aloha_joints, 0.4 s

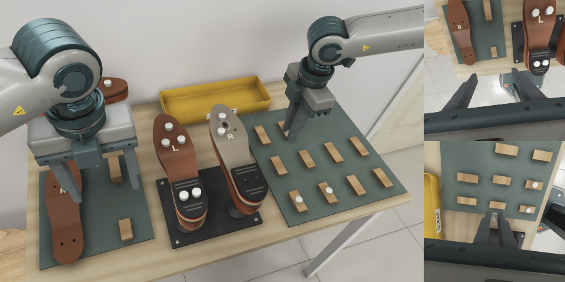R joints 119 19 -114 104 -66 71 -24, 552 -40 150, 0 1 -100, -99 -17 0, 17. L joints 149 72 -119 132 -59 99 -112, 368 373 257, 0 -1 -100, 18 -98 1, 83. Torso joints 604. Base. Camera 77 268 736, 61 -14 -78, -14 -99 7
[2.596, 1.257, -2.081, 2.306, -1.035, 1.727, -1.950, 0.65, 2.074, 0.327, -1.995, 1.823, -1.147, 1.231, -0.424, 0.13, 0.604, 0.000, 0.000, 0.000]

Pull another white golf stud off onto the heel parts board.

[2.596, 1.257, -2.082, 2.307, -1.036, 1.728, -1.949, 0.65, 1.986, 0.462, -2.095, 1.923, -1.309, 1.145, -0.437, 0.00, 0.604, 0.000, 0.000, 0.000]
